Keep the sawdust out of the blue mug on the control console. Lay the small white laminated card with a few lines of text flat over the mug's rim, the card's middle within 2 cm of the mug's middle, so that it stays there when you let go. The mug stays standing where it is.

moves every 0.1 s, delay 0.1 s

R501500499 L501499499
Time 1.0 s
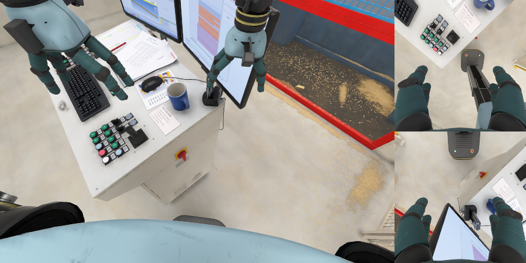C558 R525571333500600500401500512112t519434631i519566631m481566631r481434631e580509280 L449552308500600500599500488112t519566631i519434631m481434631r481566631e392504258

L499499499500499500500
L494499502501496499500
R501499498 L484499507503491496500
L473500512504485493500e481521489
L462504516505479490500e475531486
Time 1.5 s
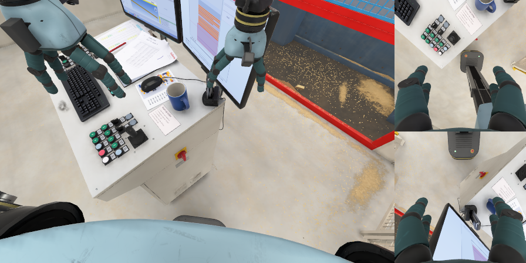C558 R525571333500600500401500512112t519434631i519566631m481566631r481434631e580509280 L447551309502600501600498493112t519566631i519434631m481434631r481566631e390506257

L454511519505475488500e471542485
L453520521503472485500e470555489
L459532523501472483500e473566496
L473544525498474482500e480575507
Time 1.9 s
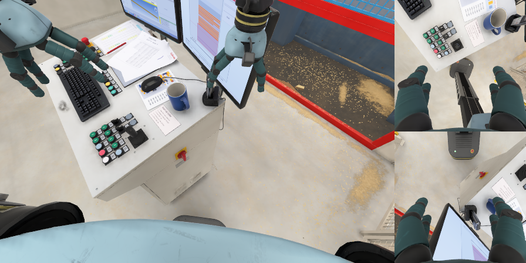C558 R525571333500600500401500512112t519434631i519566631m481566631r481434631e581509281 L433555316516598509596483520112t519566631i519434631m481434631r481566631e380521252

L494553528496478483500e490579519
L519558530494484485500e502577535
R502500499 L543558530492489489500e515572547
L564553528492494494500e528561559
